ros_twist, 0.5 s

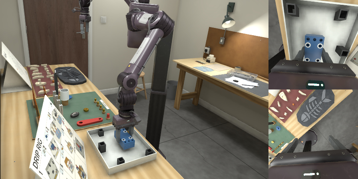R 504 -182 393, 0 0 -100, 0 -100 0, 110. L 41 634 52, 0 0 -100, 81 58 0, 54. Base. Camera -58 1468 655, 8 -92 -39, -99 -12 8

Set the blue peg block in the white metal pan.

right_twist: {linear: {x: 0.000, y: 0.000, z: 0.000}, angular: {x: 0.00, y: 0.00, z: 0.00}}
right_gripper: {position: 0.110}
left_twist: {linear: {x: 0.003, y: 0.005, z: -0.003}, angular: {x: 0.00, y: 0.00, z: 0.00}}
left_gripper: {position: 0.044}
cmd_vel: {linear: {x: 0.000, y: 0.000}, angular: {z: 0.000}}
